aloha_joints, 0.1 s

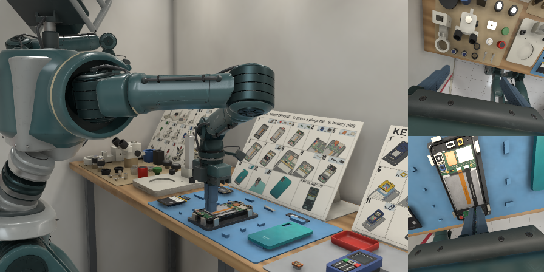R joints 98 53 -119 124 -99 68 -108, 358 -209 50, 0 0 -100, -1 -100 0, 4. L joints -6 110 18 105 113 -96 21, 366 430 295, 0 0 -100, 0 -100 0, 110. Torso joints 341. Base. Camera -278 -1026 415, 59 79 -17, 80 -60 1
[-0.100, 1.927, 0.320, 1.834, 1.970, -1.672, 0.360, 1.00, 1.711, 0.925, -2.083, 2.160, -1.727, 1.191, -1.884, 0.04, 0.341, 0.000, 0.000, 0.000]

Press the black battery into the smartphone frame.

[-0.102, 1.923, 0.317, 1.837, 1.965, -1.667, 0.361, 1.00, 1.712, 0.814, -2.048, 2.147, -1.700, 1.204, -1.794, 0.40, 0.344, 0.000, 0.000, 0.000]
